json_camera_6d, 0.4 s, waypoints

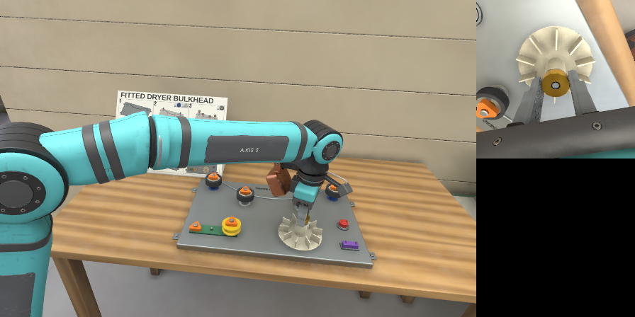R 174 156 750, -4 87 50, -45 43 -78, 33. Camera 595, 4 -86 -50
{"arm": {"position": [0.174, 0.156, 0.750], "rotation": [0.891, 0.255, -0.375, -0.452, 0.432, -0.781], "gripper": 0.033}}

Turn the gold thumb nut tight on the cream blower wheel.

{"arm": {"position": [0.173, 0.156, 0.751], "rotation": [0.181, 0.501, -0.846, -0.983, 0.064, -0.172], "gripper": 0.023}}
